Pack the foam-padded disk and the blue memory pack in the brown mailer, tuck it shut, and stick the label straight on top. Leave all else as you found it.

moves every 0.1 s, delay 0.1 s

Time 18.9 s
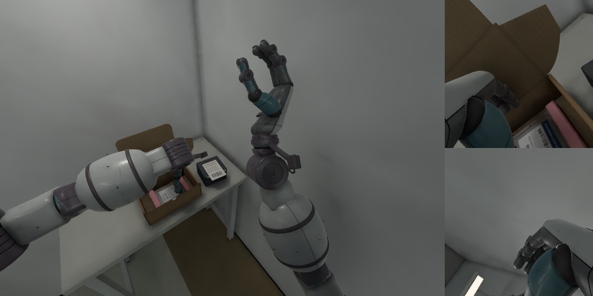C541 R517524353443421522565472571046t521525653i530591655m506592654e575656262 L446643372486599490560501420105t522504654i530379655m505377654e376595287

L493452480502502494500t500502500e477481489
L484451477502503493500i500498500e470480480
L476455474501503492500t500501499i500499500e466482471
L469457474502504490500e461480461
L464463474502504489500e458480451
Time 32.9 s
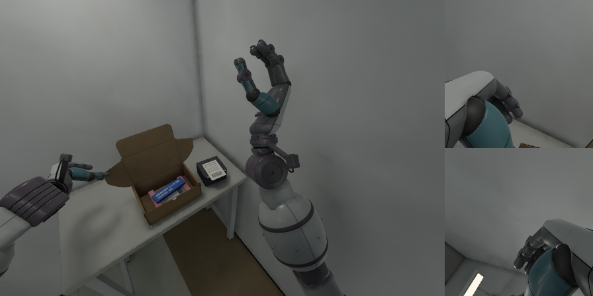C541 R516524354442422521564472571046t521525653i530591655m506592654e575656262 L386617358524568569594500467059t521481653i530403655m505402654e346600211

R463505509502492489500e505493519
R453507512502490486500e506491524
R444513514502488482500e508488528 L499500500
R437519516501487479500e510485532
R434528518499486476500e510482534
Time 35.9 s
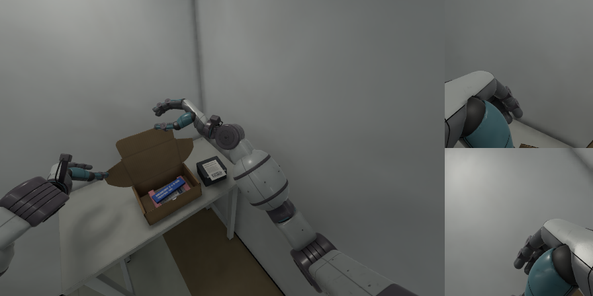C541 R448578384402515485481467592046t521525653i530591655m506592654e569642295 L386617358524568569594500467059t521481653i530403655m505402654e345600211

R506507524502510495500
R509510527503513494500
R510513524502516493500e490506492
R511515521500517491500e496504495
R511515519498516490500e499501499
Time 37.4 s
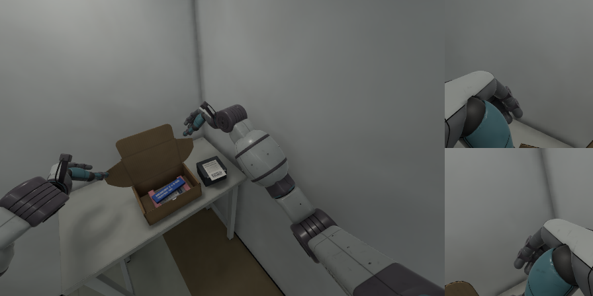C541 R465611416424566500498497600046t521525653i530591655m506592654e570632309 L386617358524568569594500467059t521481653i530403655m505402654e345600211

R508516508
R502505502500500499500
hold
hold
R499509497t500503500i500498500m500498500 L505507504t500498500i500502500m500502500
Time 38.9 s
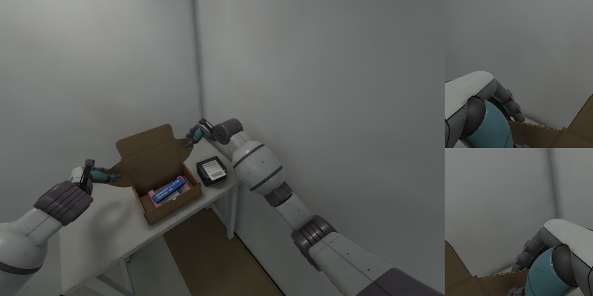C541 R463628413427569497497500600021t522536653i530577655m506579654e570635305 L393626363524568569594500467036t522471653i530416655m505415654e352611216

Rt500505500i500494500m500495500 Lt499496500i500505500m500505500
Rt500505500i500494500m500495500 Lt500495500i500505500m500505500
Rt500505500i500494500m500495500 Lt500495500i500505500m500505500
Rt500501499i500498499m500499499 Lt500495500i500505500m500505500
Rt500504498i500498498m500499498 Lt500495500i500506500m500505500
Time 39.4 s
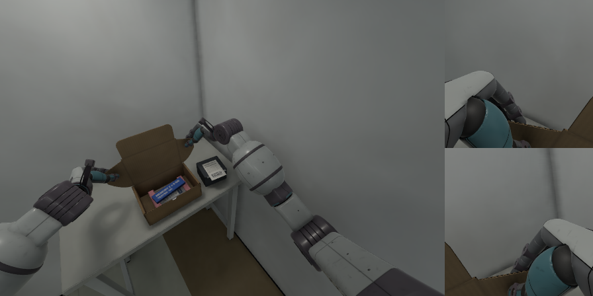C541 R463628413427569497497501600008t522542654i530567655m506573655e570635305 L393626363524568569594500467021t522464653i530424655m505423655e352611216

Rt500508497i500497498m500498498 Lt500495500i500506500m500505500
Rt501509498i500496499m500497499 Lt500495500i500506500m500506500
Ri500497499 Lt500495500i500506500m500501500
Rm500496498 Lt500495500i500506500
Rt501507498i500497499m500495498 Lt500497499i500502499m501502499
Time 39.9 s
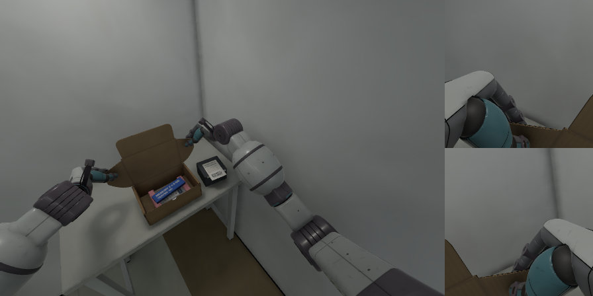C541 R463628413427569497497501600004t522545653i530565653m506573655e570635305 L393626363524568569594500467008t522458654i530433655m505428655e352611216

Lt500495498i500502498m501505498
Lt501492497i500503497m501506497
Lm500505498
Lt501492498i500503499m500505498
hold
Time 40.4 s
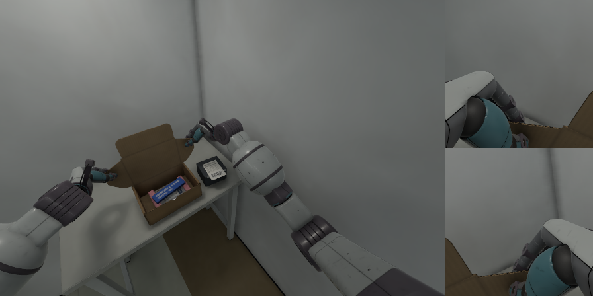C541 R463628413427569497496501600003t522545653i530564653m506572654e570635305 L394627363524568569594500466003t522456653i530436653m506429654e352611216

hold
R502500497500501500500 L502500497500498500500i500503499
R505499493500503500500 L505499493500497500500e502502500
R507499489500504500500 L509499491500496500500e503504501
R507499486500504500500 L512499490500496500500
R506500483500506500500i500496499 L515500489500494500500
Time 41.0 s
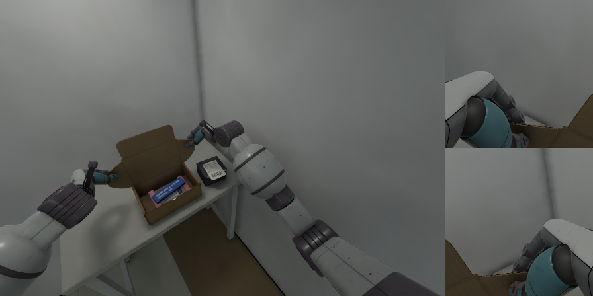C541 R465628410427569500501500600003t521545653i530564653m506572654e571637303 L396626360521568570596500470003t521455653i530436653m506429655e353612216

R504500481500507500500 L517500491500493500500
R500501480499508500500 L520501493500492500500
R497500481499508501500i499495498 L520501496501491500500i500504499m500506498
R494501481500509501500 L520501500501491500500
R493500482500509501500t503503499i499493497m500498500e487512482 L520500502501491500500t503496499i499506498m500504499e524522523
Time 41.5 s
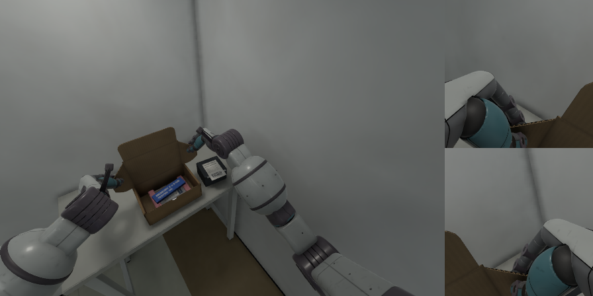C541 R467628401428568510515501599000t521548652i530566654m506570653e570643293 L404627356511567573599501484000t520453652i530434654m506431654e361621220

R490500482500509500500i500493497e486510485 L520500503500491500500m500502500e525520526
R489501483500509500500e491507490 L520501504500491500500i499506498m500500501e526519526
R489502483500508501500t501505499e494505492 L519503505501491500500m500499500e527519524
R490502484500508501500e496505492 L518504504501491500500m500500499e526517521
R492504483501507502500t498505499e500505490 L518505502502493500500e523515515
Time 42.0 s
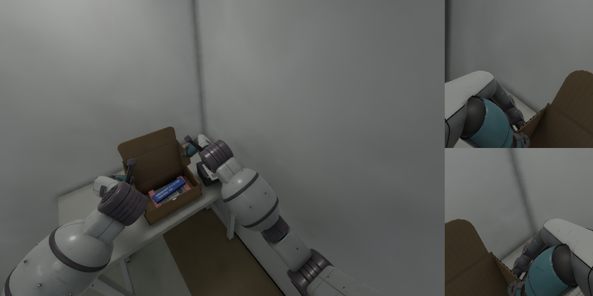C541 R463628394430567523532500595004t524545653i530570655m506568653e565648286 L412627357498566575600501502003t523455653i529430655m506433654e374632232

R494508482501505504500e503507484 L519509499503495500500t498495499e520513507
R498512482501502505500 L517514495504497500500e513511496
R501515484502500505500 L514516493505500500500e506508487
R503517487502497506500 L511518492506503500500e500506480
R503518489502495506500 L508519492507504500500e496503477
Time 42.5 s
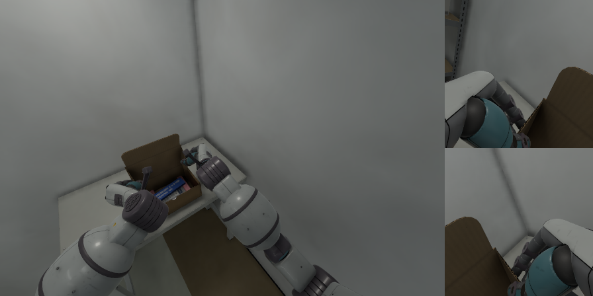C541 R464632388428562532540500592007t523544653i530574656m506568653e567652277 L418630355491561579599501510006t524456654i529427656m506434653e382638234

R503517492502494507500 L506518493507505500500
R502516494502494507500 L504516494507506500500
R502516496501493507500 L502515495507507500500i500514496
R502515497501493507500 L501515496507507499500
R502515498502493508500 L501514496507507499500
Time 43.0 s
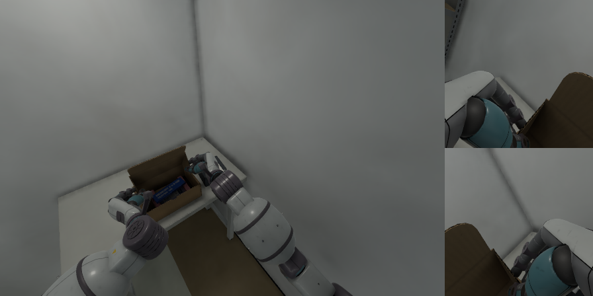C541 R468638384418549529533500594008t522542654i530573656m506568653e577655267 L421637350496548588600501503007t522457654i530427656m506434653e379638221

R502515498502493508500 L501514496507507499500
R502514499501494506500 L500513496506506499500
R501512500500495505500 L500512497505506499500
R500510500500495505500 L500510498505505499500
R500509500500496504500 L500509498503505499500e496497486
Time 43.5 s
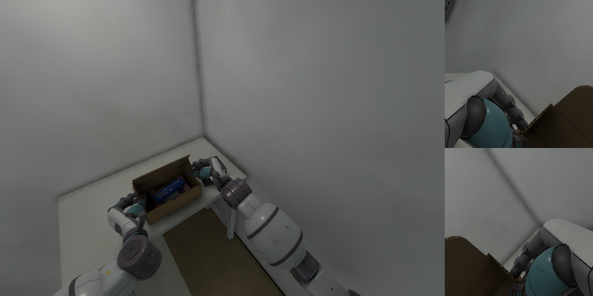C541 R470643383410538524526500597009t521540654i530571655m506568653e586654262 L421642347504536593600501496009t522460654i530429656m506433653e375635210

R500507500t502511497 L500507499e498498490
hold
Lt499488496i500512495
hold
L500500501500500500500
R498503501500498499500 L500500500
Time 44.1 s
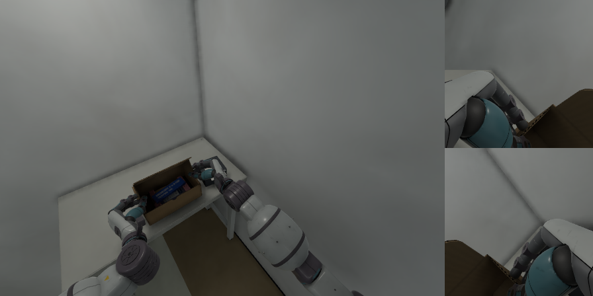C541 R471644382409535523524500597010t522539654i530570655m506568653e588653262 L421643347506534594600500494010t523461654i530430656m506433653e375635207

hold
hold
L500500500500500500500
hold
hold
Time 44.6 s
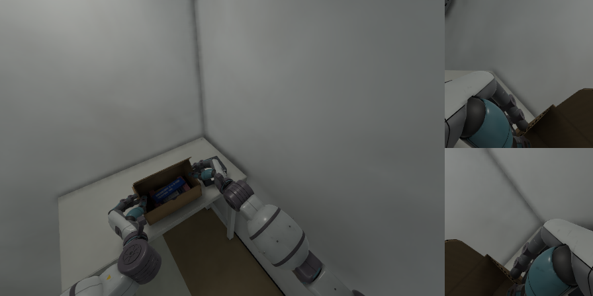C541 R471644382409535522524500597010t523539654i530570655m506568653e589653262 L421643347504534594600501496009t523461654i531430655m506433653e376636207

hold
hold
R499503500500498502500 Lt499495499i499505498
R499503500500498504500 L500500498500502500500t500501500i500499500
R499504500500499504500 L503500490500504500500m500499500
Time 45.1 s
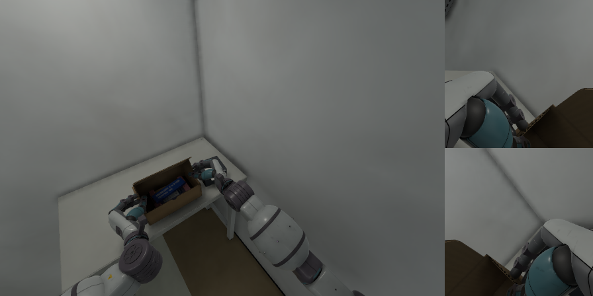C541 R471644382408533522523500597010t523539654i530570655m506568653e589653262 L421643347504534594600501496009t522461654i530430655m506433653e377637207

R499504500501499505500 L507499480
R500504500501498505500 L506496472t500500499i500499500m500498500e490491480
R500504500501498505500 L502493470500501500500t500501500i500498500m500497500e487487480
R500503501501499506500 L496491471t499504500i500493500m500492501e488487475
R500503501501499506500t498512497 L490489474t499507500i500490499m500488501e495491468
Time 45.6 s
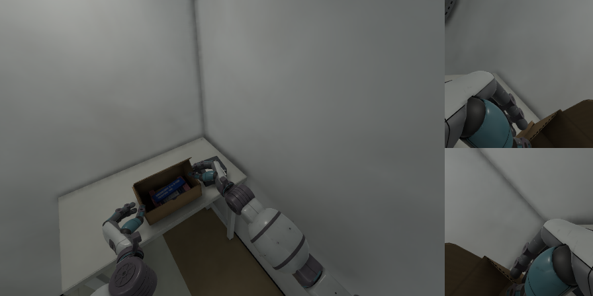C541 R471645382405524522523501597010t524539654i530570655m506569653e589654260 L423641334507534594600501492013t523463654i531428655m506431653e372633200

R500503500501499506500 L482487484500501502500t499509499i499488499m500486501e490487475
R500503501502499506500 L475486497500502504500t499510500i499488500m500486501e480478490
R500504501502499506500 L468484514499503506500t500511500i499488500m500487501e472472504
R500503501501498505500 L462480527498504508500t500511500i500489500m500488500e470469514
R500503501501498505500t496512497 L464475535497505508500t500511500i500489500m500488500e471470520
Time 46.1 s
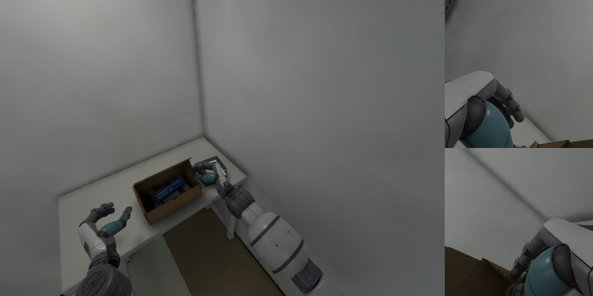C541 R471645382404513523523500597010t525539654i530569655m505570654e587655257 L411633333508536593599507489046t521476654i530410655m506410655e364623191

R500503501501499505500 L470471538496505508500t500511500i500489500m500489500e475473525
L482466540494506508500t500512500i500489500m500489500e482480532
R500502501 L496463541492507507500t500510500i500490500m500490500e489488539
L515465539491507506500t500506500e498500547
L530468535490506506500t500502500e508509554
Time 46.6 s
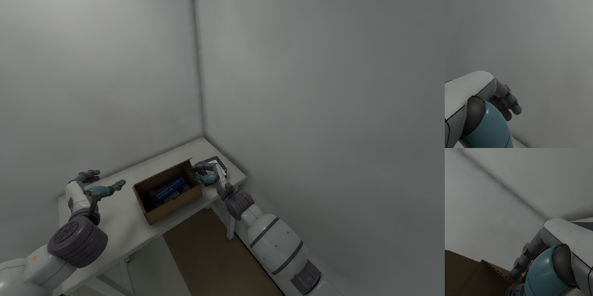C541 R471645382403509523523501597010t524539654i530568655m505570654e587655256 L401616353512546588595519476079t521492654i530394655m506394654e353611206

L541473529490506506500t500499500e516515558
L547476524491506506500e522516559
L552484517492505505500e527518557
L552487512493504505500e529515553
Rt496513496 L544495506493504505500e525511540
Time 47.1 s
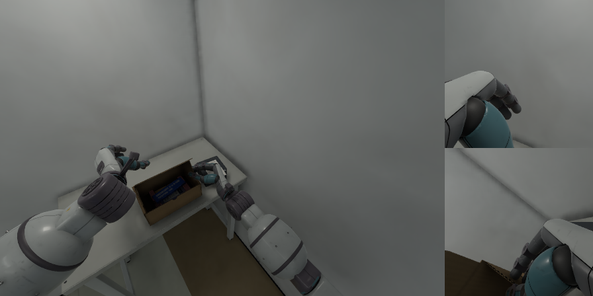C541 R471645382403508523523501597010t524539654i530568655m506570654e587655256 L425605365515562577590524464080t521492653i530392655m506392654e362618236

L533501500495503504500e518508525
L521508493497502502500
L512511489499501501500
L508512488
L508514488
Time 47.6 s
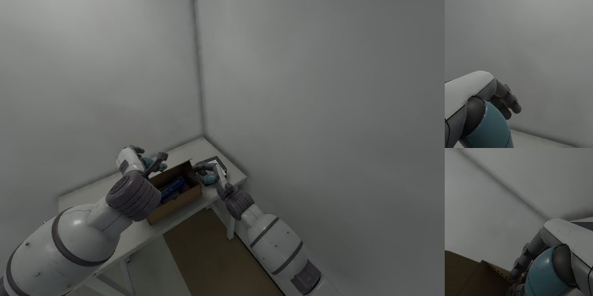C541 R471645382403509523523501597010t523539654i530568655m505570654e587655256 L438607362514567573588526459080t521492654i530392655m506392654e370623247

L508515490
L507516491
L506518492501500501500t498503499e500504489
L505520493503500502500t497504499e499504488
L505520494505500504500t495506499
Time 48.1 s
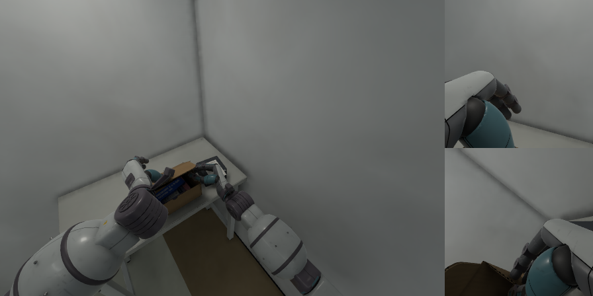C541 R471646382403509523523501597009t520539654i530568654m505570654e587655256 L441615357513566574587527460077t525488653i530392655m506392654e372627242

L504519495507500506500
L503513496510500508500t494507499
Rt502512497 L503510496513501510500t493506500
L503507496515501512500t493506500e498501487
L503507496516500512500t493506500e499501489
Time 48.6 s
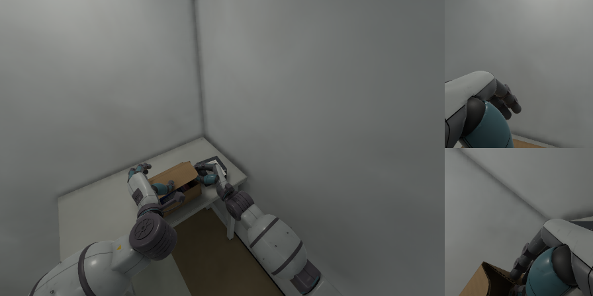C541 R471646382403508523523501597009t519539654i530568654m506570654e587655256 L443621355506553584583545466080t523492653i530392655m506392654e372629235

L503507497514500511500t493505499e500502492
L502509498511500509500
L499513501507500506500
L497515504504501503500t495503499
L498511504
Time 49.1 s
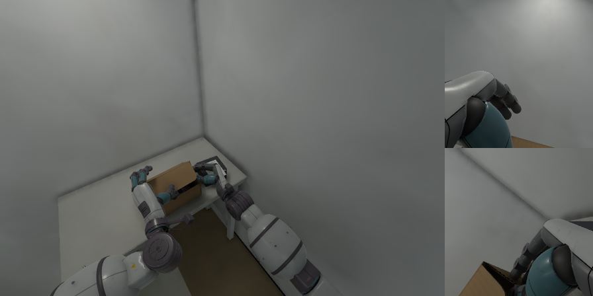C541 R471646382403508523523501597009t520539654i530568654m506570654e587655256 L443624355499536593575562477082t520494653i530392655m506392654e372631231

Rt503512497 L499505502t496502500
Lt497501500
L499502500t498500500
Rt502509498i500494498
Rt501503499i500498499m500499500 Lt499500500
R502500498500498501500t500499500i500501500m500501500 Lt499500500
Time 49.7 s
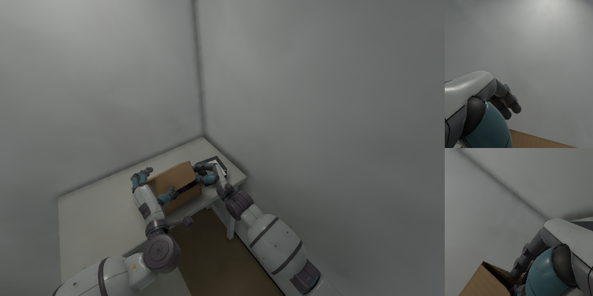C541 R471645382403508523523501597009t520539654i530568655m506570654e587655256 L443626355500535594575562477082t520494653i530392655m506392654e372631230

R509501493
R517503488500499499500t500499500m500501500 Lt499499500
R524502487t500499500i500501500m500502500
R525498490t500497500i500503500m500504500
R526495496t500495500i500510500m500508500
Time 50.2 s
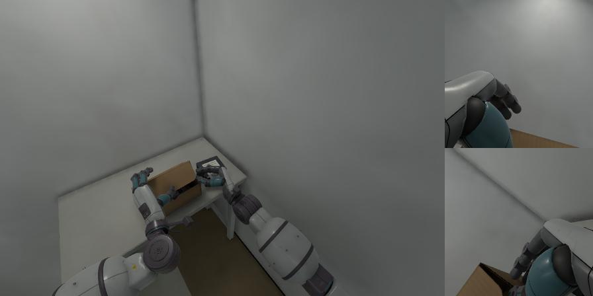C541 R479645378403508522522500598012t520538654i530569655m505571654e594653253 L443626355500536593575562476081t521493653i530392655m506392654e372631230

R525492500t501493499i500513500m500511500 Lt499499500
R524490502501500499500i500512500m500510500 L500504501500499501500
R522491502502500497500 L501508501500498501500t499498500
R518495501505501493500t501500500 L501511501500498500500
R513498499509501489500t500501500 L500511501500498500500e505504502
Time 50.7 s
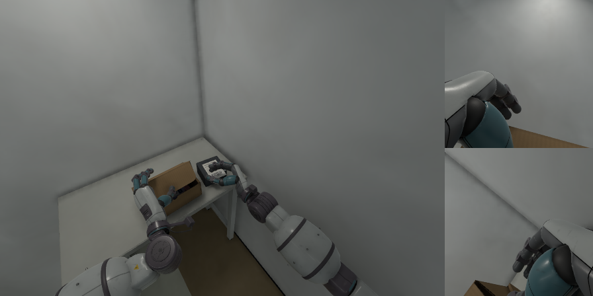C541 R491641378403511522522497598033t521531653i530584654m505584654e607648252 L443628355498536593575562477080t521491653i530392655m506392654e373631230

R510502498511502486500 L499511502e504503503
R508504498511502485500 L498510504501498501500t498501500e504503502
R507505498511502485500 L497509505
R507505498512503485500 L496507506
R506507497512503485500 L495508507t498501500
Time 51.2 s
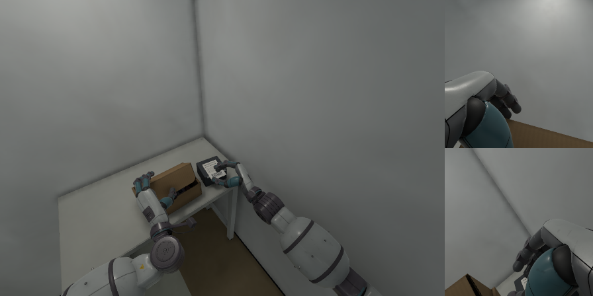C541 R497643377410531530521472594032t521532653i530584654m505584654e611647249 L442633357496535594575563480080t522492653i530392655m506392654e375633230

R505506496512502485500 L495506506
R505506497512502484500 L497503504
R506507497512503485500
R506508497512503485500 L499501501
R505507497512502485500 L499501501
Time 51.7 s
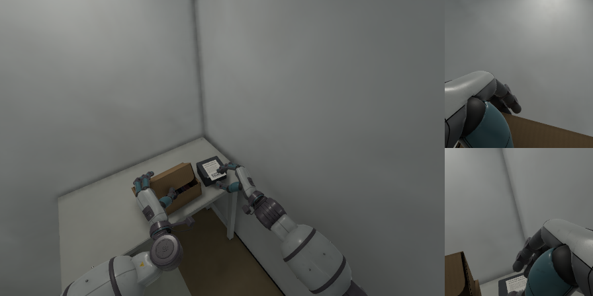C541 R500647375423547542513447584032t521532653i530584654m505584654e608649242 L441634358496535594575563479081t521492653i530392655m506392654e375633230

R505507497512502485500
R505509497512502485500e495503488
R504509497512502485500e493504488 Lt498500499
R504508498512502485500e491505487 L500500501500500500500
R504508498512502485500e488506487
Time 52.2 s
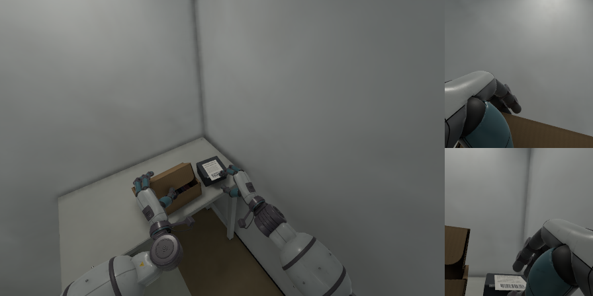C541 R504652374439556557498428569032t521532653i530584654m505584654e605651236 L441635358496535593575563479081t521493653i530392655m506392654e375633230

R503508500512502486500e487506487 Lt498499500
R502509501512502486500
R502507503512502486500
R499505505510502488500
R497504507507501491500 Lt499498500
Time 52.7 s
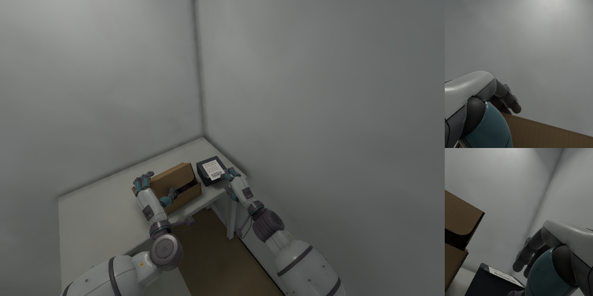C541 R506656375456555571479417552032t521532653i530584654m505584654e598654229 L441634358496535593575562479082t521493653i530392655m506392654e375633230

R497502505504501495500
Lt499497501
hold
hold
L499504501497499498500
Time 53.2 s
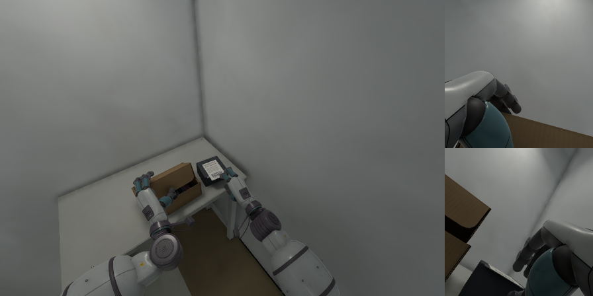C541 R505656377461554574474416548032t521532653i530584654m505584654e593656229 L441634358496535593575562479081t521493654i530392655m506392654e375633231

L499508502495499496500t500498500
L499510502494499495500
L500511501494499496500
L501512500495500497500e501500501
L501512499496500497500t499500499
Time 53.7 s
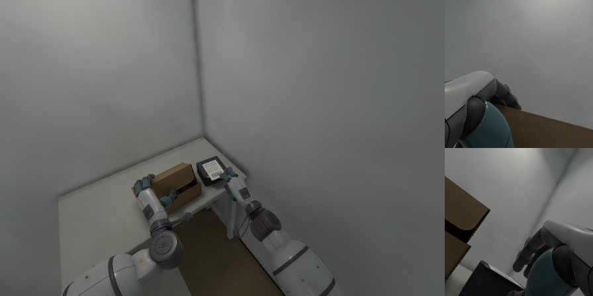C541 R505656377461554574474416548032t521532653i530584654m505584654e593656229 L441639359498544590580555475080t521491654i530392655m506390654e376634230

L500509500494500495500m500503500
L500506500491500493500i500501500m499501500
L501504499490500493500t501495500i500503500m499502500
R499500502 L503505497491499493500t502491501i500505500m499503500
R494501507 L504507495493499494500t501494501i500503500e501501501
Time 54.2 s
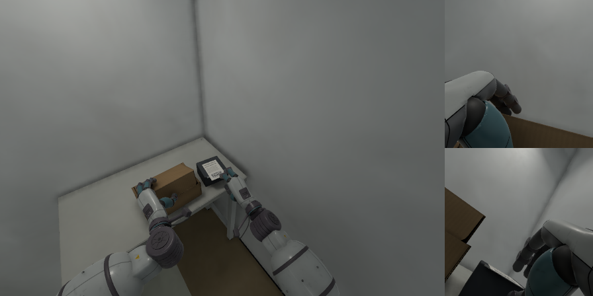C541 R505656377461554574474416548032t521532653i530584654m505584654e593656229 L442643358503556583584543468080t521491653i530394655m507388654e376634230

R488501512500499500500 L506509493494500495500t500499500m499504500
R485501515 L505510494495500496500t500506500i500496500m499505500
R486501515 L503513495496500496500m499506500
R488502514 L501514498497500497500t500504500m498507500
R489501512 L500513499496500497500m498507500
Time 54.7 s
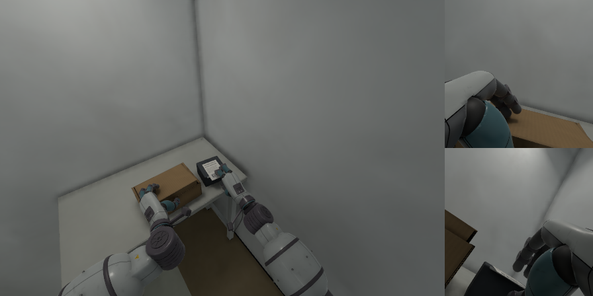C541 R499657384460554574474416547032t521532653i530584654m505584654e589657236 L444649355508562578587534465081t522491653i530393655m507388655e377635229

R493501507 L500508500m498507500
hold
L501501500
hold
Rt500501500i500499500m500499500 L500499500t500499500i500502500m500504500
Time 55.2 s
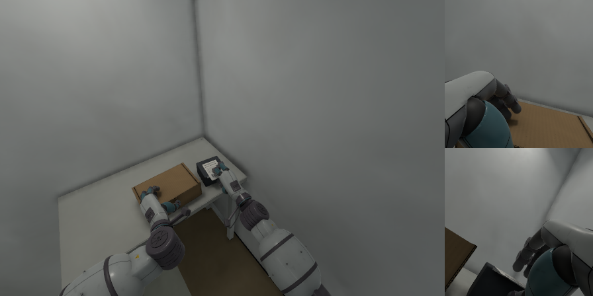C541 R497658386460554574474416547032t521532653i530584654m505584654e587658239 L444651355509564576588531464080t521492653i530392655m505392655e377635229

Rt500504500i500495500m500496500 L499486501499499498500t500495500i500505500m500506500e497497506
L495474502498499496500t500492500i500508500m500508500e494494509
Rt500504500i500495500m500496500 L487475505496497492500t500489500i500510500m500509500e492492507
Rt500503500i500495500m500496500 L479486507493496488500t500489500i500511500m500510500e491491503
Rt500503500i500495500m500496500 L475493508492495486500t500490500i500512500m500511500e490491500
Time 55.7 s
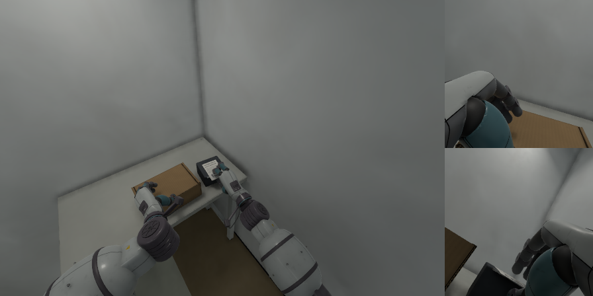C541 R497657386460554574474416547023t521536653i530579655m505580654e587658239 L440643356512567574591522465061t522483653i530401655m505402655e375633231

Rt500503500i500495500m500496500 L474497507492495485500t500491500i500512500m500511500e490491499
Rt500503500i500495500m500496500 L474497507492495485500t500491500i500511500m500511500e489491499
Rt500503500i500495500m500496500 L474497507492496486500t500491500i500511500m500511500e490491500
Rt500503500i500495500m500496500 L475497507492495486500t500490500i500511500m500511500e491491500
Rt500503501i500495500m500496501 L475498507492495486500t500490500i500506500m500506500e491492501
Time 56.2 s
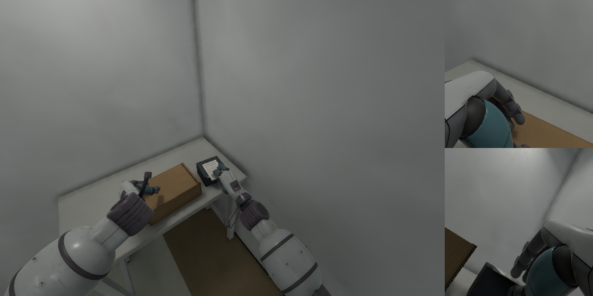C541 R497657386460554574474416547013t522540653i530572655m505574654e587658239 L429641359524571566596494471033t522471653i530417655m505417655e370628230

Rt500503501i500495500m500496501 L474497507492495486500t500499499m500502499e491491501
Rt500504500i500495500m500495500 L474499506491496486500t500493498i500506498m501504498
Rt500506500i500499500m500494500 L475496507492496486500t499499500i500501500m500502500
Rt500505498i500496498m500498499 L477499507492496487500t500497500
Rt501512496i499491496m501498498 L481499506494496489500t500498501i500498501
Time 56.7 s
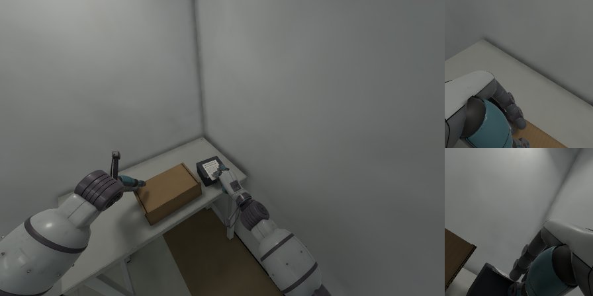C541 R497657386460554574474416547003t522544654i530567655m505568655e587658239 L415640363540572557591463484015t521461653i530426654m506425654e366624231

Rt502519493i499486494m501495496 L485498504495497492500t501495499i500504499m500502499
Rt502519493i499485494m501493496 L492499502t500500501i500500499m501500500
R500501499i499484494 Lt499500500i500499500m500499500
R504499493t502515494 L500501500500500500500t499501501
R508494486
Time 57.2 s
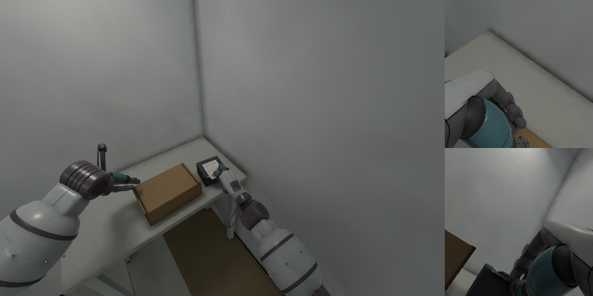C541 R497657386460554574474416547000t522549652i529566655m506567653e586658239 L410640364545571554588453489014t521460653i530425654m506425654e365623232

R510487482i500484493
R508481485t501516494m500495498 L501498499
R505479490
R503478495
R502478498
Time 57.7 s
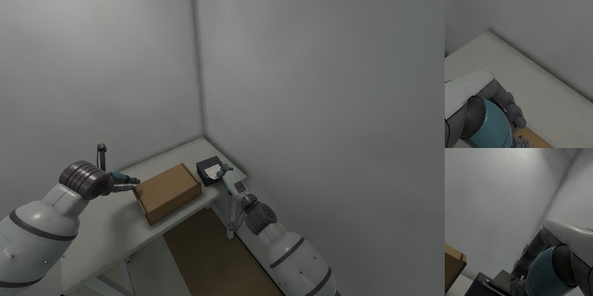C541 R501649379460554574474416548000t522549652i529564654m506566653e595655236 L410640364545571554588453489015t521459654i530424655m506424655e365623232

R500477499e517493513
R497476498e514493515
R493475499501500501500e509494516
R480473498501499502500e497499517
R467476496e485504518
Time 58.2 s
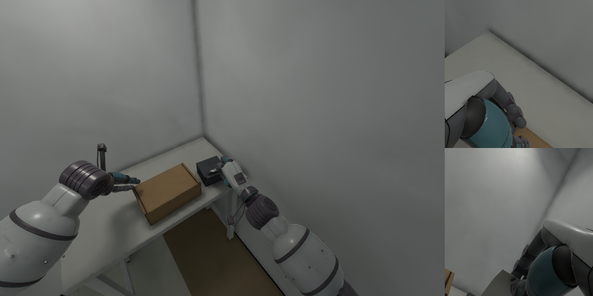C541 R498636379460553574475415547000t522549652i529564654m506566653e602652243 L410640364545571554588453489015t521459654i530424655m506424655e364623232

R457479495500498501500e478506521
R452483494500496501500e476505524
R449489493500495500500e477503526
R449494493499495499500e477502527
R449498493499494498500
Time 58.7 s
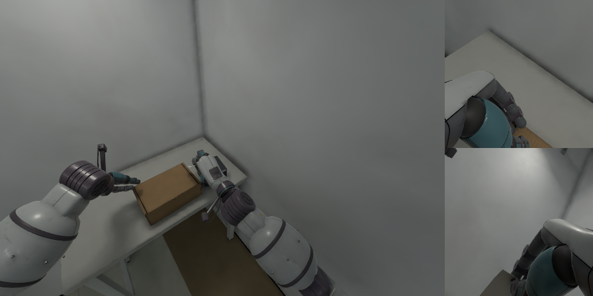C541 R474627375455553572473415546000t522549652i529564654m506566653e592654255 L410640364545571554588453489015t521459654i530424655m506424655e365623232

R448502492498493498500
R449503492498494498500
R452504493499495499500
R460504493499496499500
R470504494499497499500e482500509
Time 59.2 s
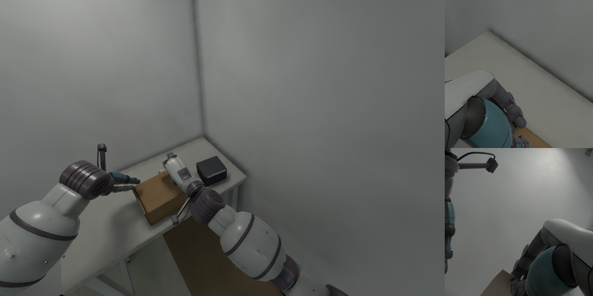C541 R447628371450556566466417545000t522549652i529564654m506566653e576655265 L410640364545571554588453489015t521459654i530424655m506424655e365623232

R484502497e491499506
Re498500502
hold
hold
R501504498502502504500 L512499508e506503512
